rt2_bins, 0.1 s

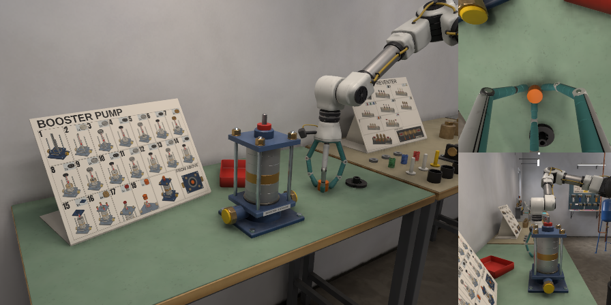R 507 -64 14, 0 0 -100, 58 -82 0, 34, tips 0 -23 200, 21 12 199, -21 11 199. Camera -149 811 458, 75 -58 -31, -61 -79 1

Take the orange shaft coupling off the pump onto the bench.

0 128 128 128 128 128 128 201 128 128 128 128 128 128 128 128 128
